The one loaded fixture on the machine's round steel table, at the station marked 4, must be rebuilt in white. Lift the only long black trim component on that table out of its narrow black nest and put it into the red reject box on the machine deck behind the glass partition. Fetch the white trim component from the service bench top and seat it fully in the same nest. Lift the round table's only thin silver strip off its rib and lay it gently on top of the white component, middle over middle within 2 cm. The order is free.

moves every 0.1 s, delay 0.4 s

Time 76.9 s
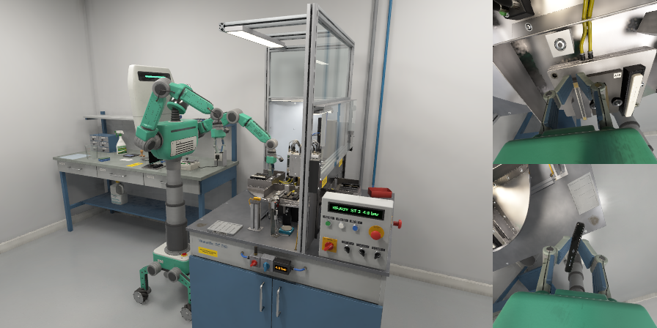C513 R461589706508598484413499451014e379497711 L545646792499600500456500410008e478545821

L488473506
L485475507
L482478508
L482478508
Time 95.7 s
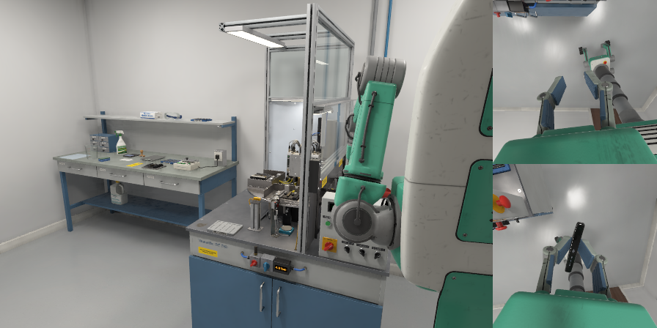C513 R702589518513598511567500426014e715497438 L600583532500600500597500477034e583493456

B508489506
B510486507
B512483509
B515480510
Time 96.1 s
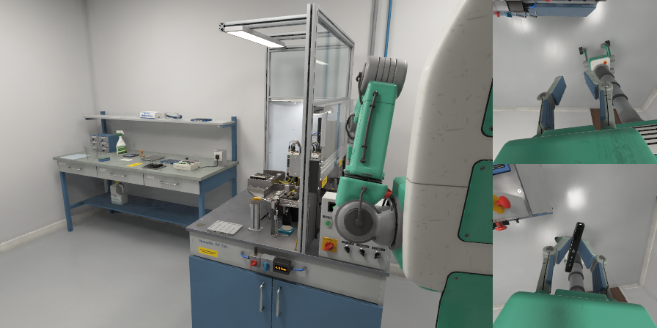C513 R703589519514598511567499426014e717497440 L600583532500600500597500478034e585493456

B517477512
B519475514
B521473515
B523469516
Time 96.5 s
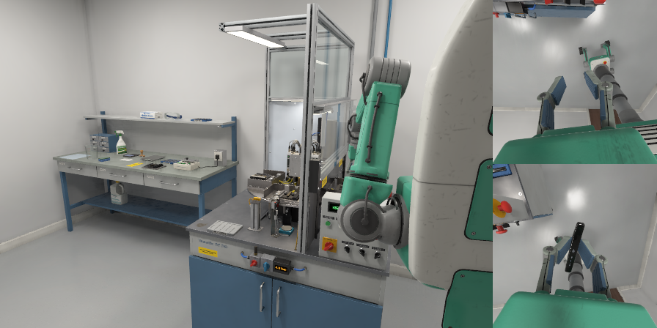C513 R707589523513598512569499428014e725497445 L604583535500600500598500480034e592493459

B525466518
B528464519
B530462521
B531459522
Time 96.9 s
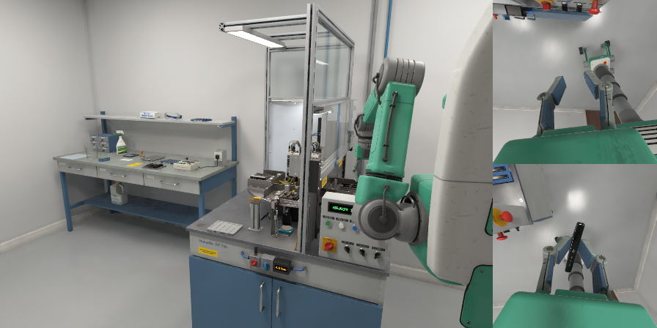C513 R714589531513598512571499430014e733497452 L611583538500600500599500483034e600493462

B533456523
B535454524
B536453525
B538451527
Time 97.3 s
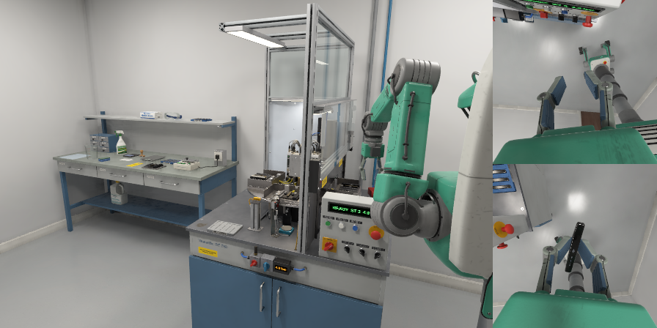C513 R724589543512598513575499434014e747497465 L620583545500600500599500489034e613493468

B540449528
B541447528
B542445529
B543444530
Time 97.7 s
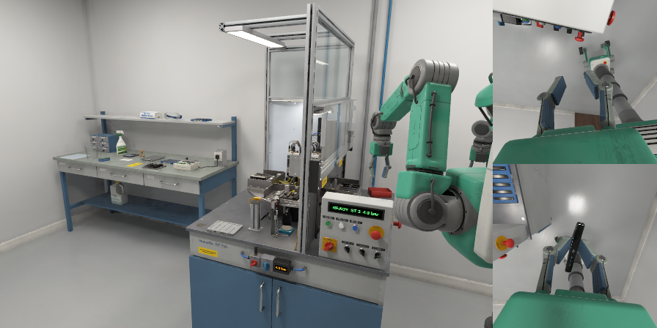C513 R735589559511598514580499439014e764497483 L632583554500600500600500495034e630493476

B544443531
B545441531
B546440532
B547440533
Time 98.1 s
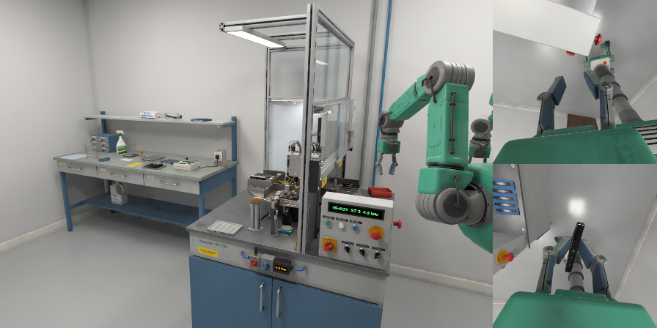C513 R749589582510598515585499447014e786497512 L646583567500600500600500505034e654493491

B548439533
B549438533
B549437534
B549437534
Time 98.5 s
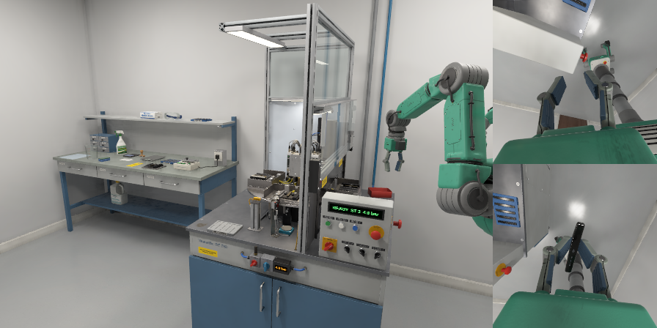C513 R760589605508598515589499455014e804497540 L660583581500600500599500514034e674493507

B549437534
B549437534
B549437534
B549437534
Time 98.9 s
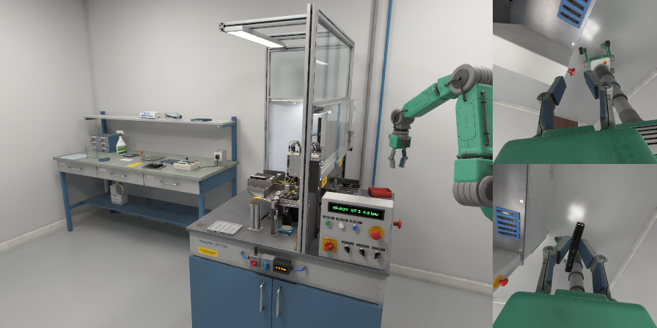C513 R770589631507598516593499464014e820497570 L672583598500600500597500523034e694493525

B549437534
B549437533
B548438533
B547439533
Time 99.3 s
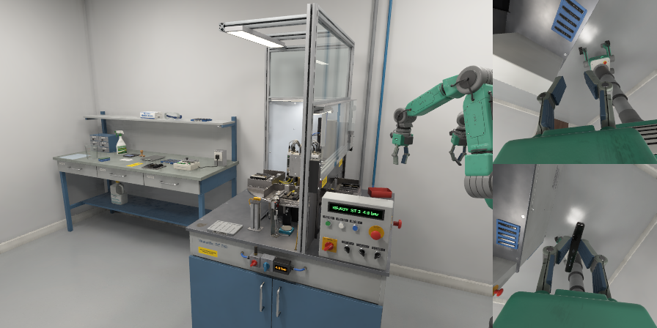C513 R777589659505598517596499473014e832497603 L683583615500600500594500533034e712493545

B546440532
B546441532
B545443531
B544444530
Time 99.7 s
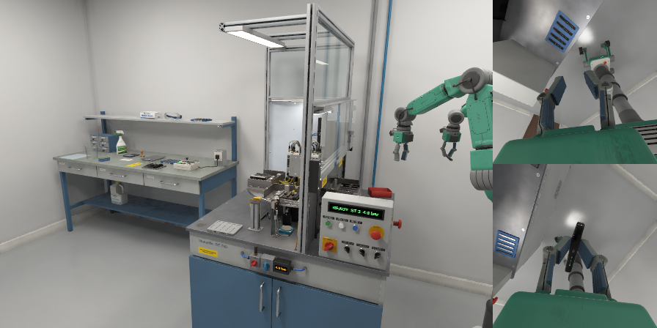C513 R781589683504598517598499482014e840497628 L691583632500600500591500541034e724493562

B543445530
B541446529
B540448528
B539450527
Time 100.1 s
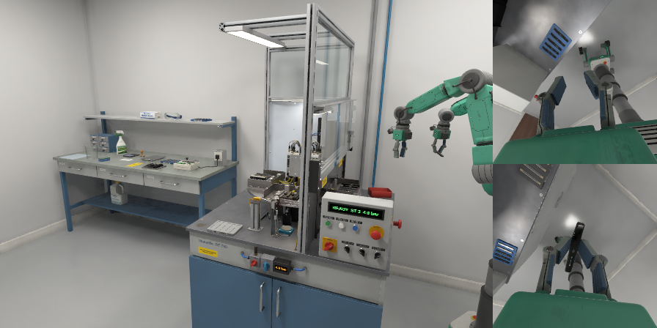C513 R783589712502598517600500492014e848497667 L699583652500600500587500550034e740493588

B537452526
B535454524
B533456523
B532458522
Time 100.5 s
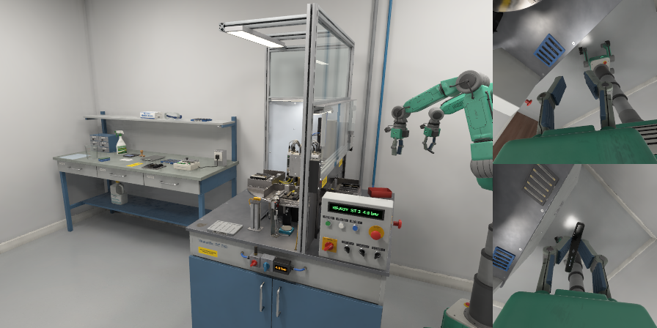C513 R782589736500598517600500500014e851497696 L703583669500600500582500557034e750493608

B530461521
B528463520
B526466518
B524468517
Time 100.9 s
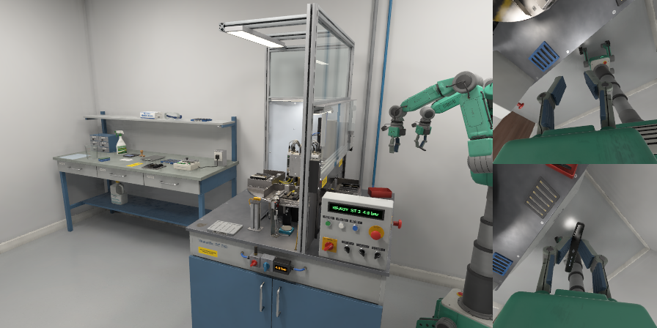C513 R780589756499598517600500507014e851497720 L706583684500600500578500563034e757493626

B522471516
B519474514
B517477512
B515480511
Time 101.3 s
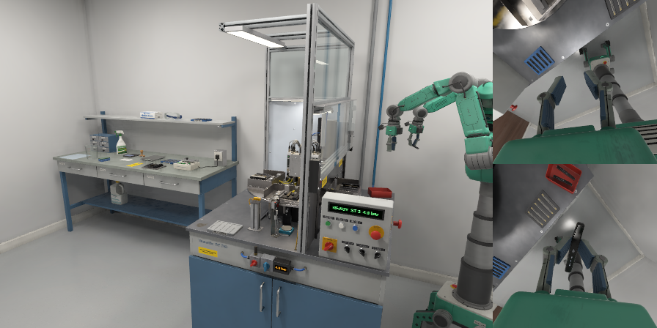C513 R778589772498598517599500513014e851497739 L708583696500600500574500567034e761493640

B514482510
B511485508
B509488506
B506492504
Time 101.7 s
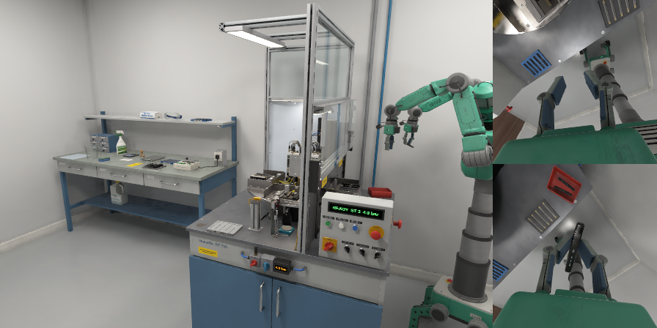C513 R775589783498598517599500517014e849497752 L708583704500600500572500570034e764493650

B504495503
hold
hold
hold
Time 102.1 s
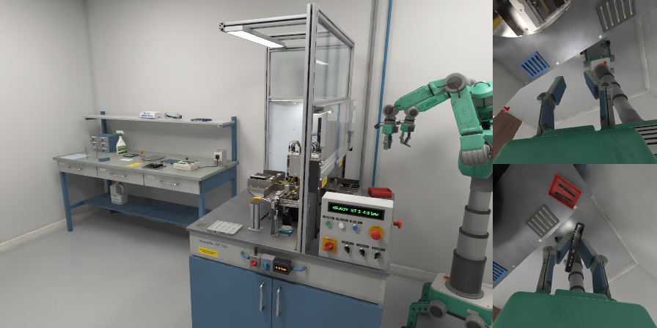C513 R774589789497598517598500519014e849497759 L709583709500600500570500571034e765493655

hold
hold
hold
R498506502500497500500
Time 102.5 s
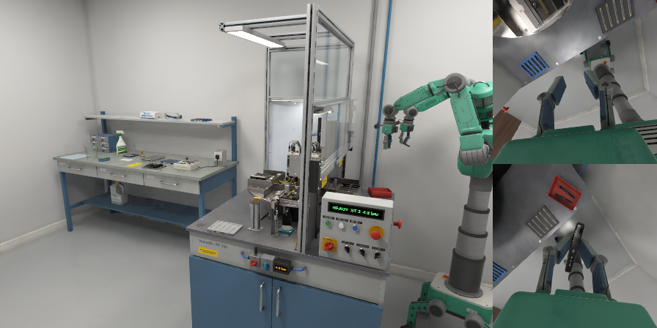C513 R773589790497598517598500519014e848497760 L709583709500600500570500572034e765493655

R495514505499493499500
R491524510499489499500
R488530513499486499500
R486535515499484499500
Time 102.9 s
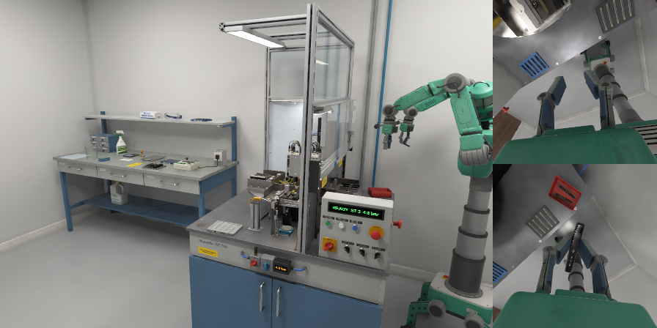C513 R773589789497598517598500519014e848497760 L708583709500600500570500572034e765493656

R485537515498482498500
R485538515498482498500e479532532
R485539516498482499500
R485539516499482499500
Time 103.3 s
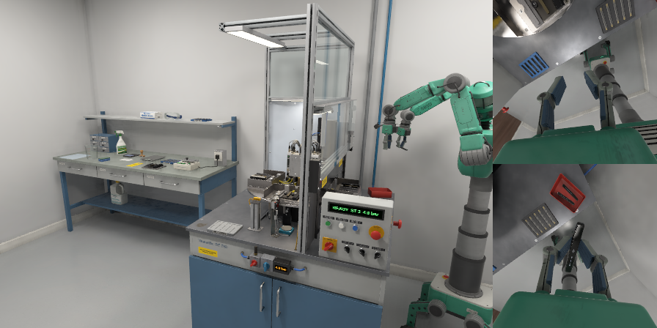C513 R769600794496599515593498536014e841504769 L708583709500600500570500572034e765493656

R485539516499481499500
R484538515499481499500
R485539515498482499500
R485539515498482499500
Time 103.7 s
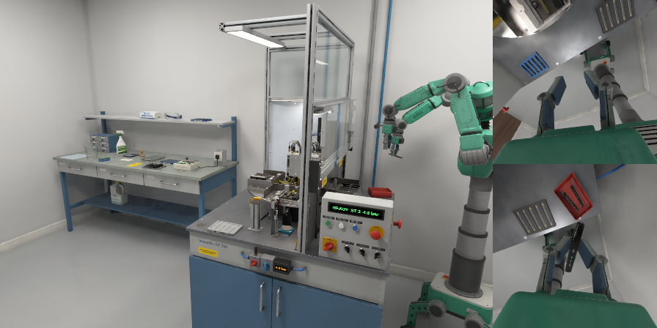C513 R762617801496599511581497559014e833518781 L708583709500600500570500572034e765493656

R485539516499482499500
R486539515499482499500e485549516
R488540512499482499500
R491542509499482499500
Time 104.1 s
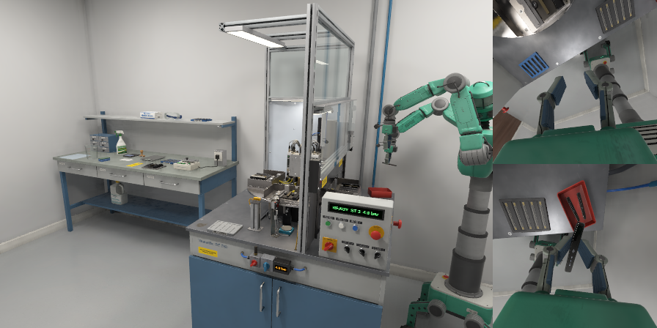C513 R756631807496600507565497576014e827529788 L708583709500600500570500572034e765493656

R494543505499482499500
R498541502499483498500
R500536500499484499500
R500528498499488499500
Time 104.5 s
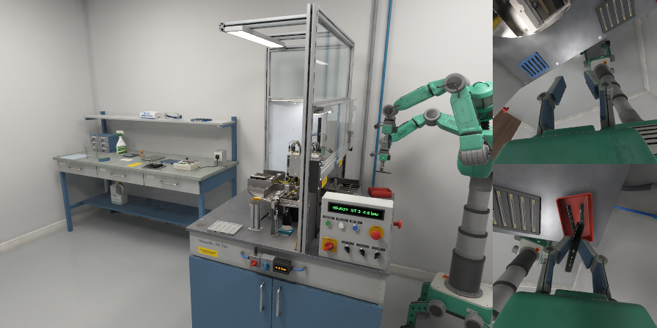C513 R750651814498600503540498592014e820553795 L708583709500600500570500572034e765493655

R501521498499491500500
R501510499500495500500
R501502500
hold
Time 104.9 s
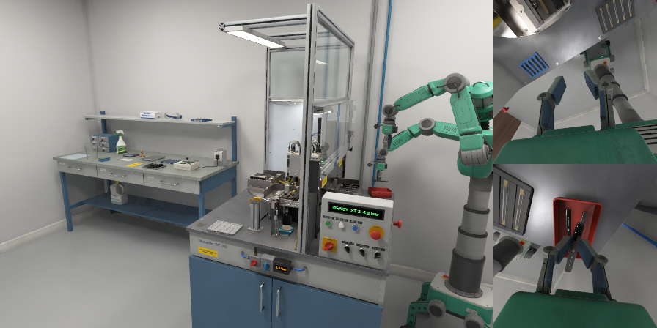C513 R748668815500600501517499599014e817567795 L708583709500600500570500572034e765493655

hold
hold
hold
hold
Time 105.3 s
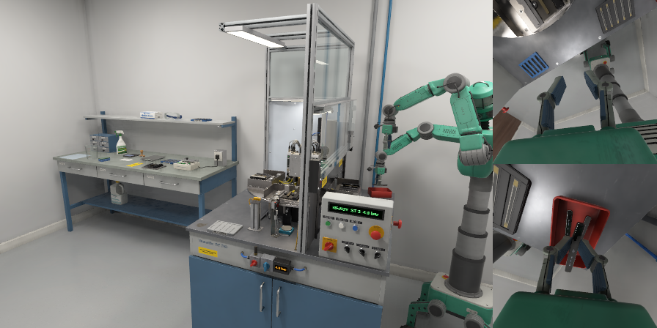C513 R748673815500600500511500599014e816569795 L708583709500600500570500572034e765493655

R502505500
R503513501
R503521500
R502522500500501500500
R501522499
R501519499e499525498
R501516499e499523498
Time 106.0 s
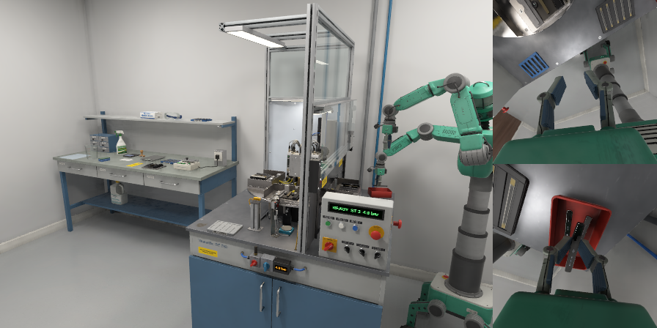C513 R749676816500600500511500599014e815574795 L708583709500600500570500572034e765493655

R502513500
R501510499500501501500
R501506498500501500510
R501502499500500500509
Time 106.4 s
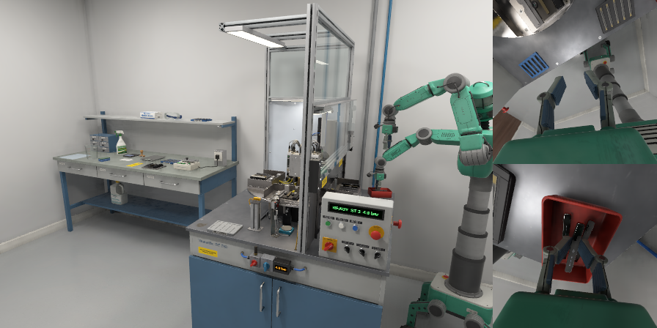C513 R749686816501600500512500599014e815582794 L708583709500600500570500572034e765492655

hold
R501498499
hold
hold
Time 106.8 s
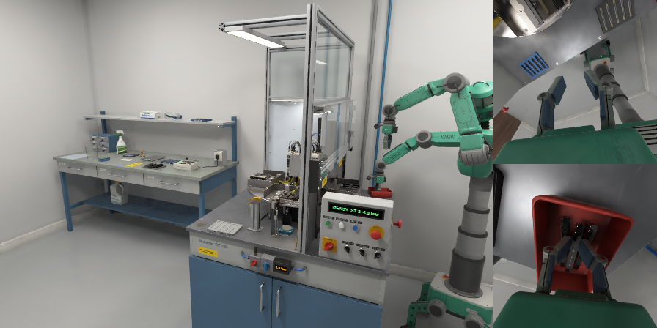C513 R749690816500600500513500599014e814585794 L708583709500600500570500572034e765493655

hold
hold
R501492499
R501484499
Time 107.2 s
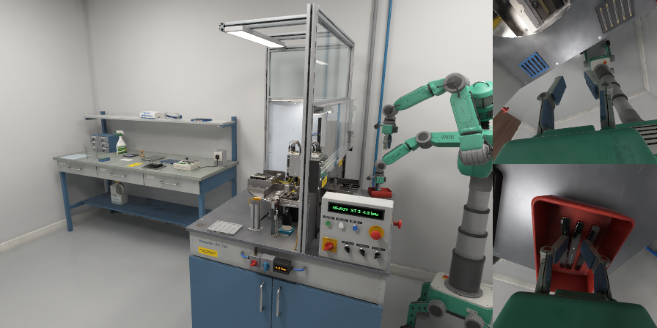C513 R749690816500600500513500599023e814585794 L708583709500600500570500572034e765493655

R501474500
R501467499
R501459499
R501455499
R501455500
R501459499
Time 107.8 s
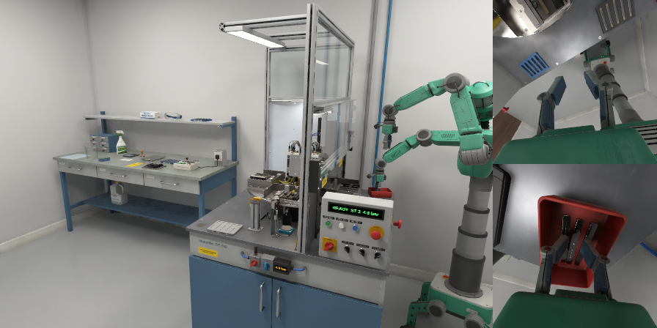C513 R749683816500600500513500599023e815577795 L708583709500600500570500572034e765493655

R501467499
R501475499
R501486499e502500502
Re501504501
